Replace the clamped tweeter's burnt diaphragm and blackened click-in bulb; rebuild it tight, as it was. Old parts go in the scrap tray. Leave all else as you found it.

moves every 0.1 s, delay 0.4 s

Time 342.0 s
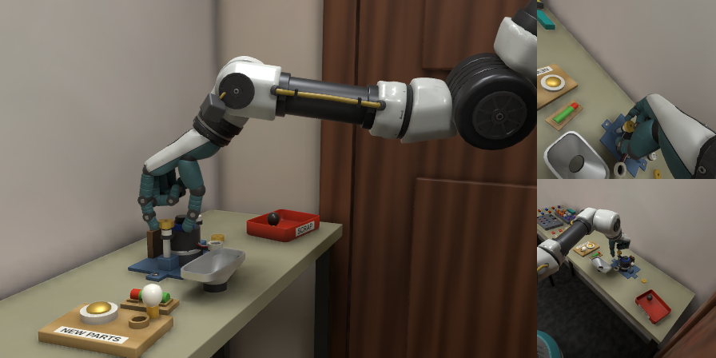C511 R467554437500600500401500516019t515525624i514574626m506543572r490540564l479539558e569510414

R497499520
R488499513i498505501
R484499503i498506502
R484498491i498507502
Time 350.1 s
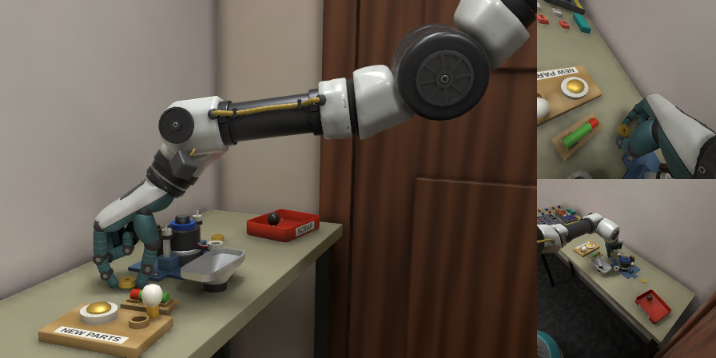C511 R451571426500600500400500490014t515526624i515565625m506545563r490542556l478542551e547501405

R501473499500507500500i500495501m500501503r500500502l501498503
R502468500500517500500i500494501m500501502r500500502l501499503
R503466503500527500500r500500502
R507468508500532500500m500500501r500500502l500500502
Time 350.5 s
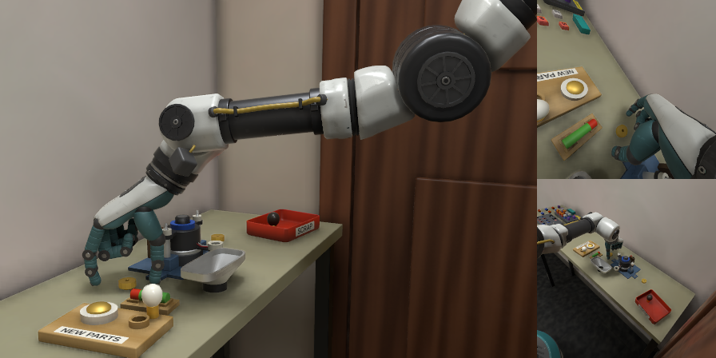C511 R451569426500600500400500490044t515508624i515591625m506543571r490540561l478541555e549502405

R510471514500533500500r500500502
R515481521500533500500
R517488526500533500500
R519494529500533499500
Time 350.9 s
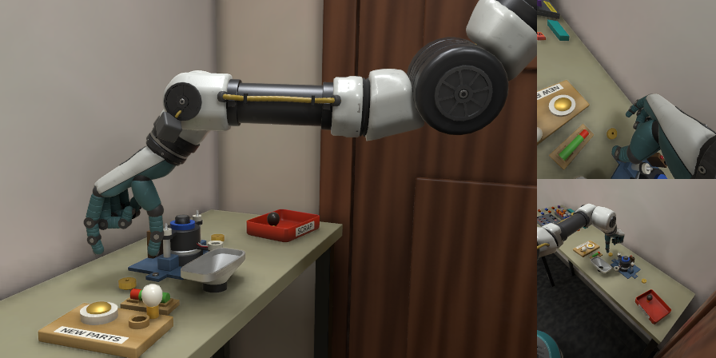C511 R452556428500600500402500519040t515509625i515585626m506544574r490540564l479539558e554506402

R519496529500533499500
R520498528501533500500
R519497527501531500500
R516497522500526500500
